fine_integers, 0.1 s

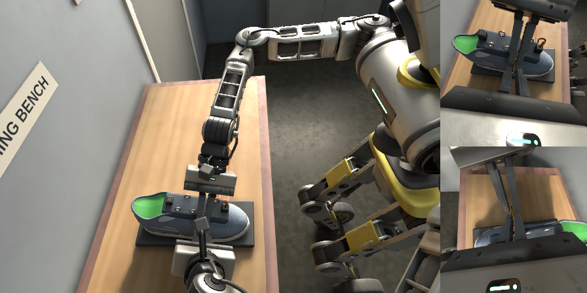R 517 151 143, 30 68 -67, 94 -10 32, 5. L 520 187 143, 15 -73 -67, -94 10 -33, 9. Base. Camera 412 414 740, 7 -62 -78, -99 5 -13
51685,15127,14287,-18373,-18986,-10998,547,52029,18674,14262,15817,-20387,10361,933,0,0,0

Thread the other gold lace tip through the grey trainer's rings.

51572,15006,14551,-18371,-18982,-11007,47,52020,18791,14363,15805,-20391,10341,1666,0,-4,-3
